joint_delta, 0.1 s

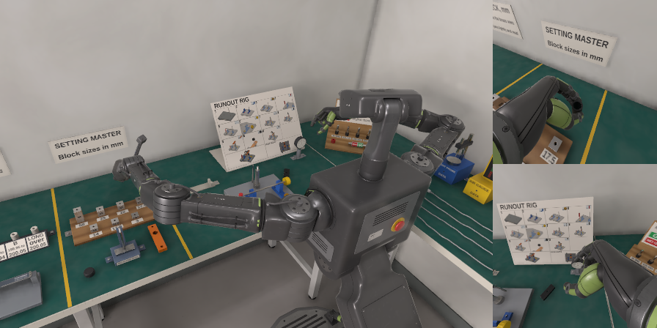R joints 102 75 -90 119 78 -49 80, 501 -227 202, 17 62 -76, 96 -27 0, 33, tips 15 14 124, 15 80 126, 6 43 74, -10 40 66, -21 39 59. L joints 98 59 -112 59 98 -27 59, 678 493 101, 46 -45 -77, -71 -71 -1, 17, tips 15 -29 124, 24 -59 125, 7 -62 125, -10 -40 59, -21 -39 54. Torso joints 368. Base. Camera -450 653 882, 71 -41 -57, -49 -87 2

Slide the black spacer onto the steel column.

R500500500500500500500501t500500500i500500500m500500500r500500500l500500500 L584522480585407432603485t502484495i498510496m499509496r500500499l500500499 B500500500
